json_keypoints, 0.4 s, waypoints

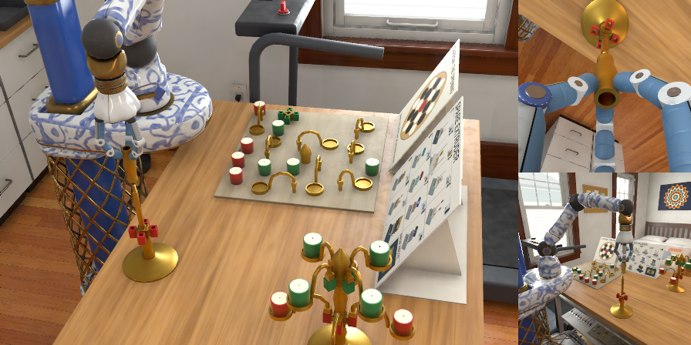R 234 -451 318, 0 0 -100, 10 -99 0, 18, tips 0 -16 146, 16 9 146, -14 8 146. Base. Camera 833 -1457 1050, -24 78 -58, 97 25 -6
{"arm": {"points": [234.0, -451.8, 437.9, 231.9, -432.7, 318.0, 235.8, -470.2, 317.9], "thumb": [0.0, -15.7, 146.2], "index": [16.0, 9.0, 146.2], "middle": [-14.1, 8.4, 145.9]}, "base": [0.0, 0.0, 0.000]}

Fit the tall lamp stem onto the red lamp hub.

{"arm": {"points": [228.3, -450.3, 368.0, 229.7, -439.4, 248.0, 232.0, -462.5, 248.1], "thumb": [0.0, -7.3, 142.2], "index": [5.5, 2.5, 141.0], "middle": [-5.1, 2.4, 140.9]}}
